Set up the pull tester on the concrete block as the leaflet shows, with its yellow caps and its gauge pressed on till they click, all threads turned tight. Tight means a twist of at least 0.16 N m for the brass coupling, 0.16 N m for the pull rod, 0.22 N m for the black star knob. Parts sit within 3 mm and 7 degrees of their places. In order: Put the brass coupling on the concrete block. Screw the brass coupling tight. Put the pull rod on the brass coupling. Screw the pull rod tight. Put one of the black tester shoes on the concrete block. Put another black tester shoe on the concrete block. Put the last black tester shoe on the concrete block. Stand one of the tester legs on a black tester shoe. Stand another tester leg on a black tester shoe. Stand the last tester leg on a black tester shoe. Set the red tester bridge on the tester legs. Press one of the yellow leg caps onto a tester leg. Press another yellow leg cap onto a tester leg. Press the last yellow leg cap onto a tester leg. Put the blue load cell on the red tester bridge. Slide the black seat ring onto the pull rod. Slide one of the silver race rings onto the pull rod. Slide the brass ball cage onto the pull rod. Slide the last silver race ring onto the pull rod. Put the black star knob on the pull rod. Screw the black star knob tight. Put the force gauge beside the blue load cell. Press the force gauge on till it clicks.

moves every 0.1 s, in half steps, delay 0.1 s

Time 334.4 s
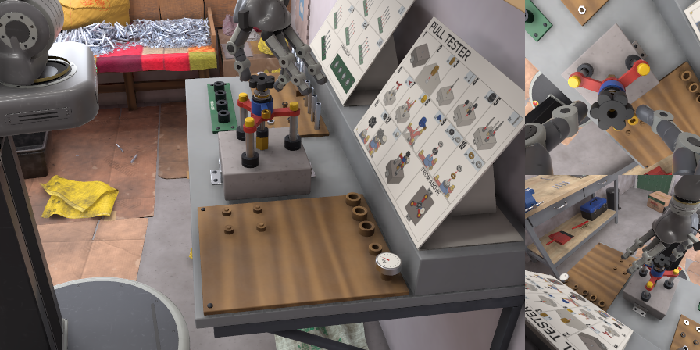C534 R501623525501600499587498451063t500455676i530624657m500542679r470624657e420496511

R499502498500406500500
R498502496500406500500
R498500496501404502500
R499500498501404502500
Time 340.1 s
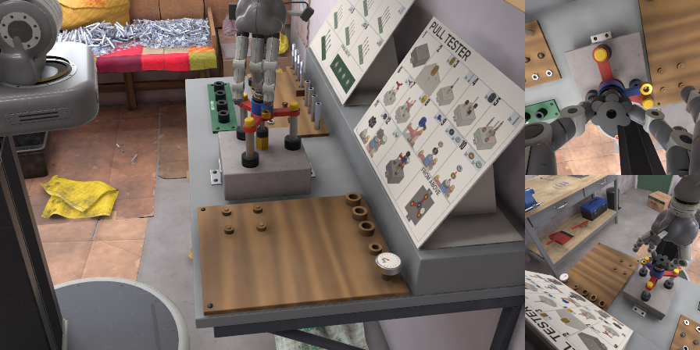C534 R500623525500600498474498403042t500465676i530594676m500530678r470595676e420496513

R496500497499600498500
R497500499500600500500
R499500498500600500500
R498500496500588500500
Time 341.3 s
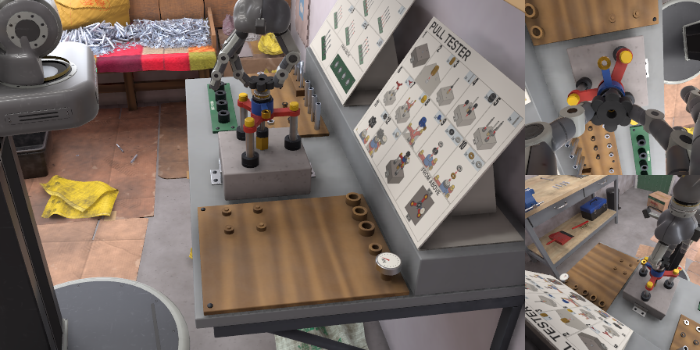C534 R500623525498600499400498508042t500465676i530594676m500530678r470595676e421497517

hold
R496498497
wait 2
Rt500508498m500488497
R496496497500498500500t500502500m500497500
R496496497500496500500t500499500m500501500
Rt500498500m500502500
R498498496502498499500t500497499m500504499
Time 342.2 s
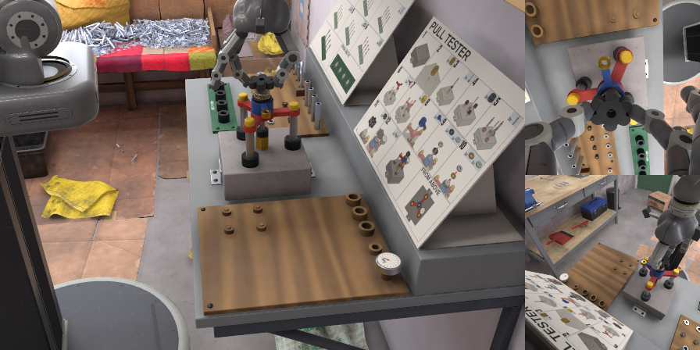C534 R500623525498600499400498506044t500463676i530594676m500531679r470595676e420497517

R498500496502494499500t500495500i500504498m500507500r500504498
R498502496500474500500t500491500i500515492m500510500r500516491
R499502498500448500500t500494500i500520489r500520488
R499502498500424500500t500497500i500520488r500520487
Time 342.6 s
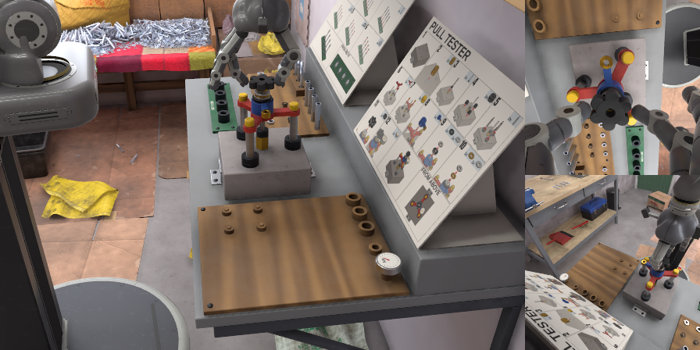C534 R500623525499600499400499496055t500458676i530599674m500537678r470599674e420496517

R498502496500406500500i500516488r500515489
R499502494500400500500i500511491r500510492
R500500496500400500500i500507494r500506495
R499500498500402500500i500504497r500504497
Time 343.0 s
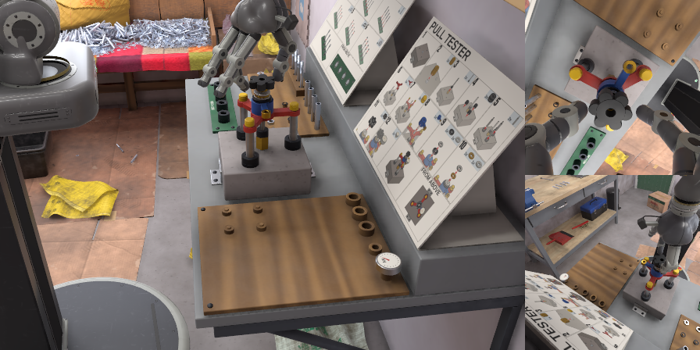C534 R500623525499600498425498434063t500455676i530620660m500542678r470621660e420496515

R499502498500404500500
R498502496500404500500
R498500496500404500500
R498500496501404502500
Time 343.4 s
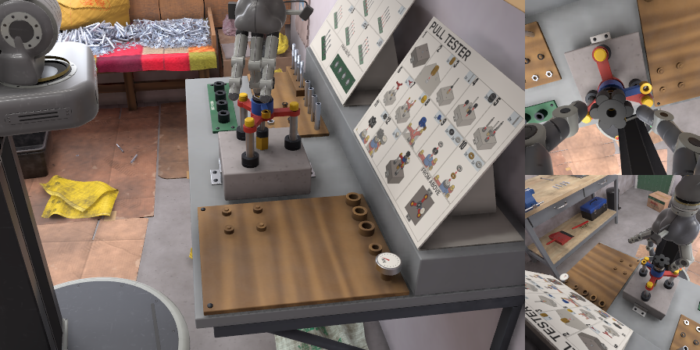C534 R500623525501600498492498400063t500455676i530625657m500542678r470625657e420496513

R499502498501404502500
R501502497500404500500
R498500496502404499500
R496500497502404499500
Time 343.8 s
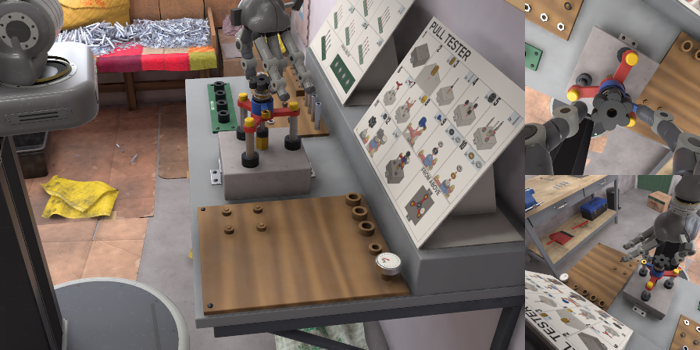C534 R501623525501600498563498422063t500455676i530624657m500542678r470625657e420496512

R499502498500404500500
R501502497500404500500
R499500498500406500500
R499500498500406500500
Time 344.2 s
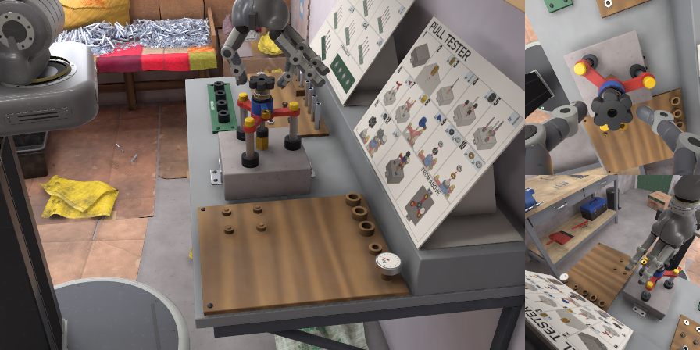C534 R501623525502600500599498486063t500455676i530624657m500542678r470625657e420496510

R499500498500404500500
R498502496501404502500
R496502497500404500500
R496502497500404500500
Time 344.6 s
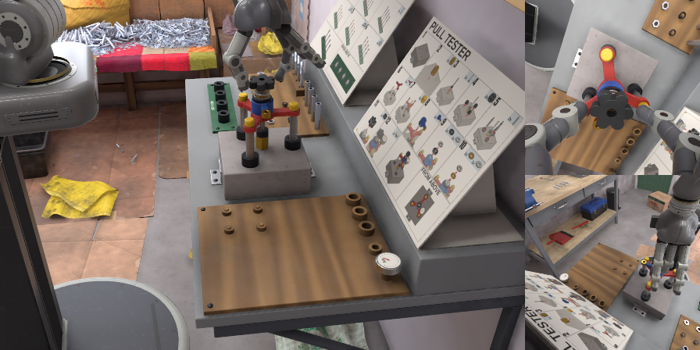C534 R501623525501600502582498558063t500455676i530624657m500542678r470625657e420496508

R496500497500404500500
R499500498500406500500
R499502498500406500500
R498502496500404500500
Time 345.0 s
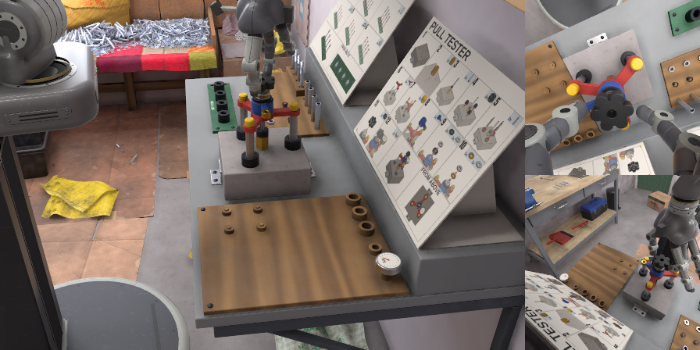C534 R500623525500600502520498598063t500455676i530624657m500542678r470625657e421496506

R498502496500404500500
R498502496500404500500
R498500496500400500500
R498500496500400500500
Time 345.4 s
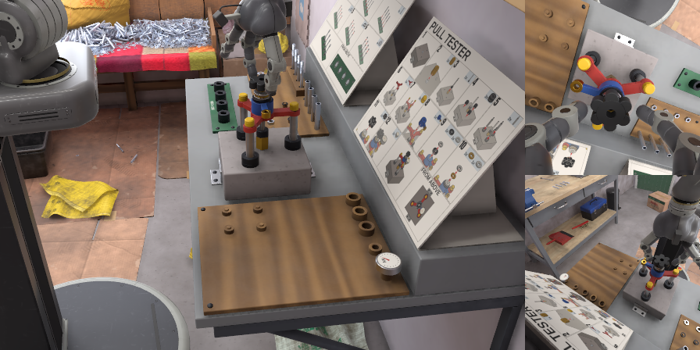C534 R500623525499600501447499585063t500455676i530624657m500542678r470625657e422497504

R498500496500400500500
R498502496500418500500
R498502496500446500500
R498502496500464500500
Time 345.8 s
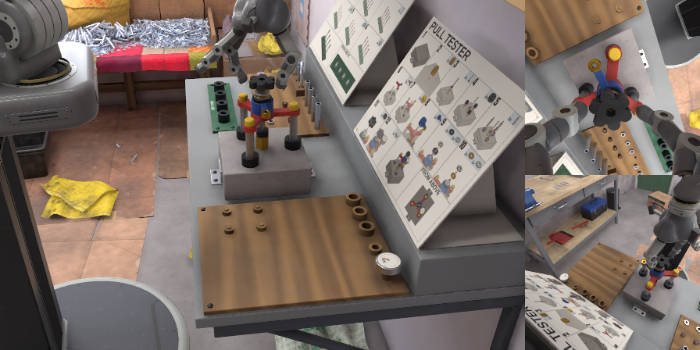C534 R500623525498600500404499527063t500455676i530624657m500542678r470625657e422497502

R498500496500472500500t500505500m500495500e510504480
hold
Rt500505500m500495500
Rt500506500m500494500
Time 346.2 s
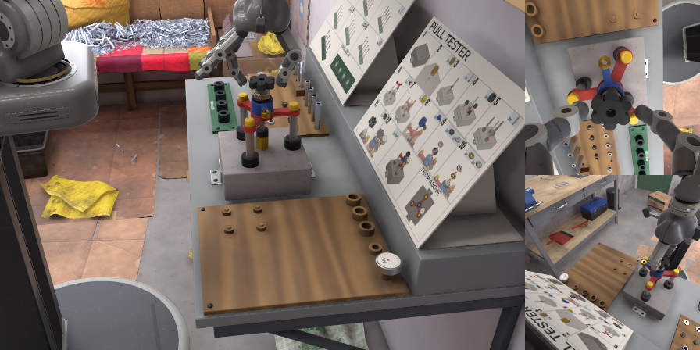C534 R500623525498600499400498506058t500458676i530624657m500539678r470625657e423497498

Rt500506500m500494500
R499502498500502500500t500506500m500494500
Rt500501500m500494500
Rm500494500
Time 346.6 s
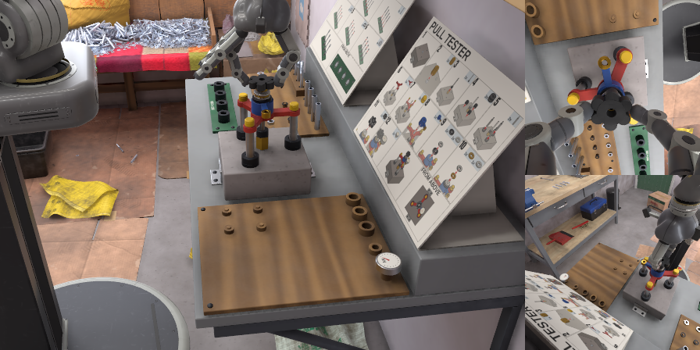C534 R500623525498600499400498507046t500463676i530624657m500533678r470625657e423498499

Rt500504499m500495499
Rt500510498i500496503m500489497r500496503
Rt500515496i500493506m500484494r500492507
R498502496i500493506m500483494
R498502496t500514496i500492506m500482494r500492506
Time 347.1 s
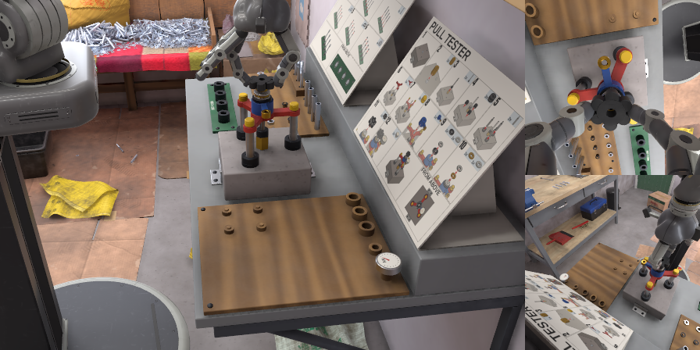C534 R500623525498600499400498507043t500464676i530621660m500530678r470621660e423498499

Ri500492506r500492506
Rt500513497i500492506r500492506
Ri500492505r500492505
Ri500492505
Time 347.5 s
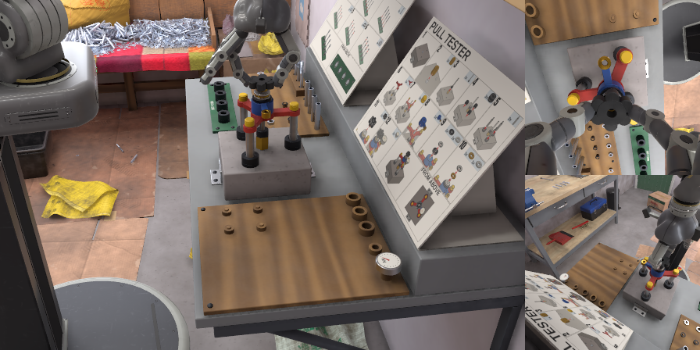C534 R500623525498600499400498507042t500465676i530612667m500530678r470612667e424498499

R496502497502516499500
R497502499502542499500i500493504r500495503
R499502498500566500500i500494503r500494503
R499502498500588500500
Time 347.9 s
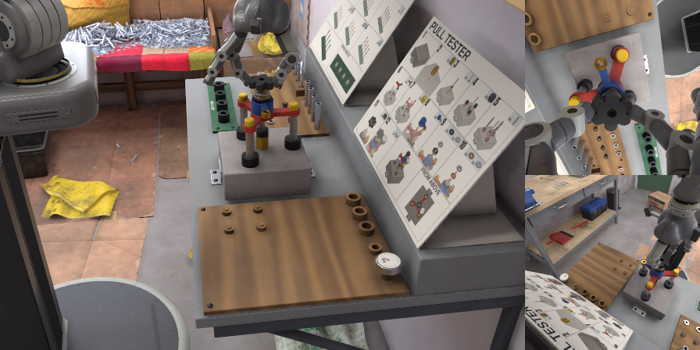C534 R500623525499600500404499529042t500465676i530603673m500530678r470604672e423497500

R497502499500598500500i500496502r500496502
R499502498500600500500i500496502r500496502
R499502498500600500500
R499502498500598500500
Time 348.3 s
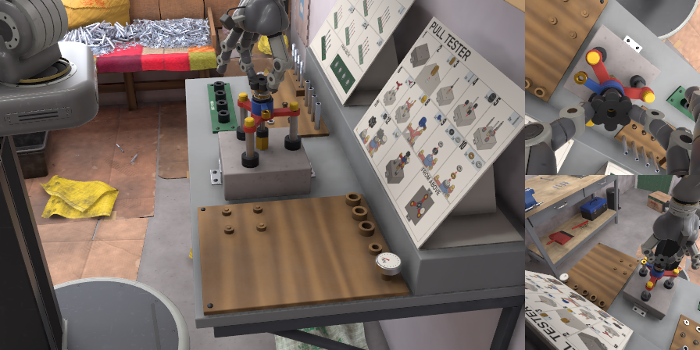C534 R500623525499600501442499582042t500465676i530598675m500530678r470599675e423497502

R498502496502598499500
R498502496502596499500
R499502498500596500500
R499502498500596500500
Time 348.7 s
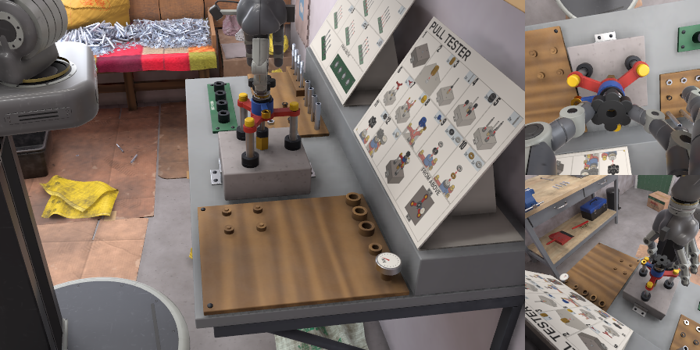C534 R501623525500600502515498599042t500465676i530596676m500530678r470597676e422497505

R498502496500596500500
R498502496500596500500
R498502496500596500500
R496502497500596500500
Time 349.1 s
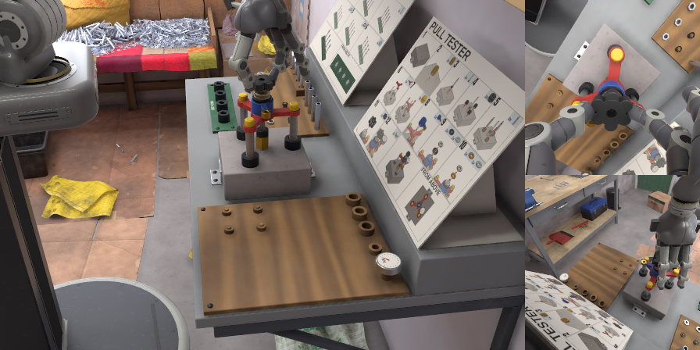C534 R501623525501600501579499562042t500465676i530596676m500530678r470597676e421496507

R496502497500596500500
R498502496500596500500
R498502496502596499500
R498502496502596499500
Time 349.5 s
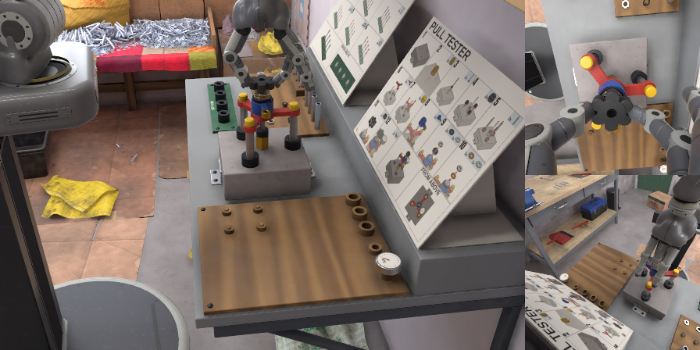C534 R501623525501600500600499491042t500465676i530596676m500530678r470597676e420496509

R498502496500596500500
R498502496500596500500
R496502497500596500500
R496502497500596500500
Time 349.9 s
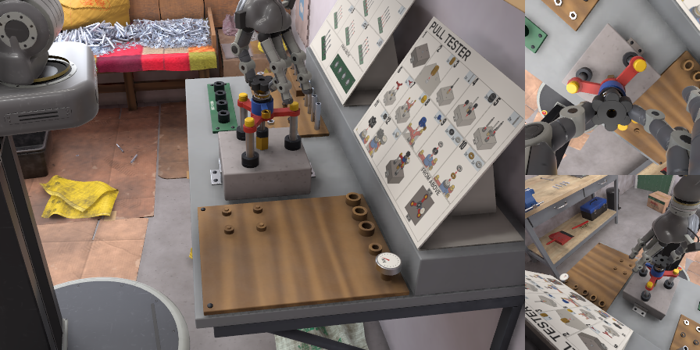C534 R501623525501600499566499425042t500465676i530596676m500530678r470597676e420496511

R498502496500596500500
R496502497500596500500e505504506
R496502497500596500500
R496502497500598500500
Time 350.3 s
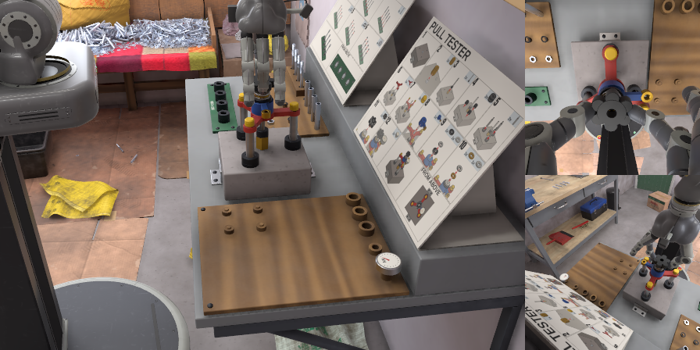C534 R500623525500600498487498401042t500465676i530596676m500530678r470597676e420496513

R497502499500598500500
R497502499500598500500
R496502497500600500500
R497502499500600500500
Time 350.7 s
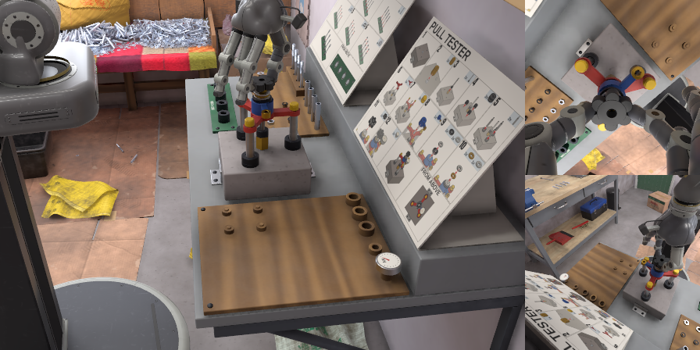C534 R500623525499600499428498431042t500465676i530596676m500530678r470597676e421497515

R497502499500594500500
R496502497500572500500
R496502497500552500500
R499502498500532500500
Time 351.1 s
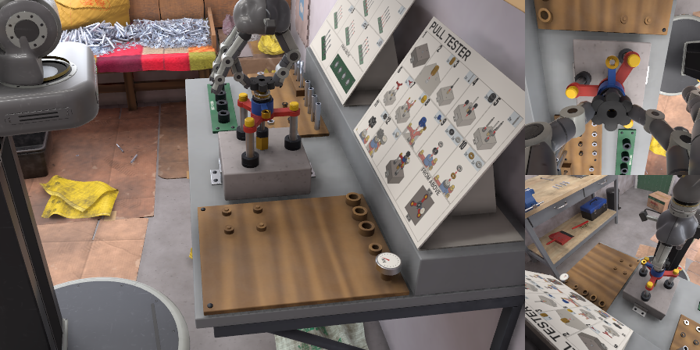C534 R500623525499600499400498492042t500465676i530596676m500530678r470597676e421497517

R499502498500512500500
R496500497500502500500
hold
Ri500498500m500483495r500499500
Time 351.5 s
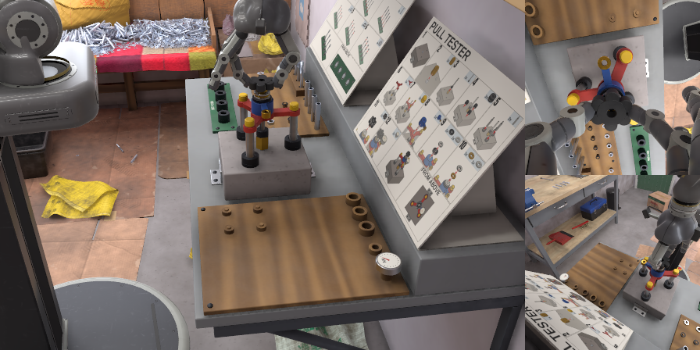C534 R500623525498600499400499507042t500465676i530594676m500530678r470596676e420497517

Rt500506499i500499500m500492498
R499502498500498500500t500499500i500501500m500501500r500501500
Rt500498500m500502500r500501500
R496502497500498500500t500497500m500503500
R496502497500496500500t500496500m500504500
Rt500491500i500509495m500510500r500509495
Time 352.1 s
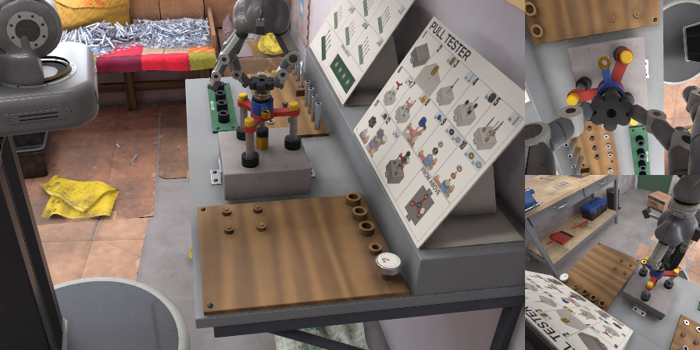C534 R500623525498600499400499505049t500462676i530597676m500533678r470597676e420497518

R499502498500482500500t500491500i500515491r500516491
R501502497500458500500t500494500i500516490r500520487
R500500496502434499500t500499500i500516489r500518487
R499500494503412501500i500514489r500512490
